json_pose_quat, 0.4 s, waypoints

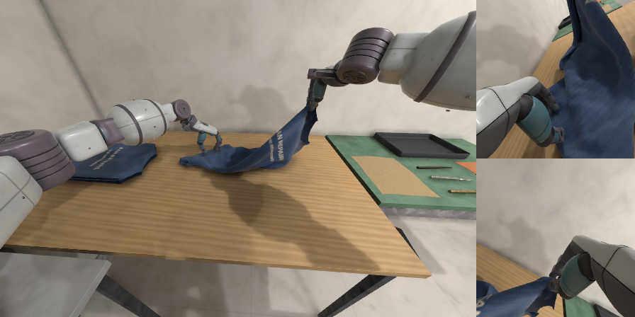R 891 -229 294, 40 -2 -92, 91 -4 40, 0, tips 21 41 153, 28 61 154, 5 59 154. L 957 200 23, 0 -1 -100, -55 83 -1, 41, tips 21 -27 153, 30 -89 154, 6 -89 154. Base. Head 4 36. Camera 262 6 478, 81 6 -59, 7 -100 0
{"right": {"position": [0.891, -0.229, 0.294], "rotation": [0.149, 0.707, 0.677, 0.142], "gripper": 0.000, "thumb": [0.021, 0.041, 0.153], "index": [0.028, 0.061, 0.154], "middle": [0.005, 0.059, 0.154]}, "left": {"position": [0.957, 0.200, 0.023], "rotation": [0.000, 0.289, -0.957, 0.004], "gripper": 0.041, "thumb": [0.021, -0.027, 0.153], "index": [0.030, -0.089, 0.154], "middle": [0.006, -0.089, 0.154]}, "base": [0.000, 0.000, 0.000], "head": [0.070, 0.629]}

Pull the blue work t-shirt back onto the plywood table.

{"right": {"thumb": [0.025, 0.070, 0.143], "index": [0.029, 0.041, 0.145], "middle": [0.006, 0.051, 0.149]}, "left": {"position": [0.957, 0.199, 0.017], "thumb": [0.021, -0.028, 0.154], "index": [0.030, -0.088, 0.154], "middle": [0.006, -0.088, 0.154]}}
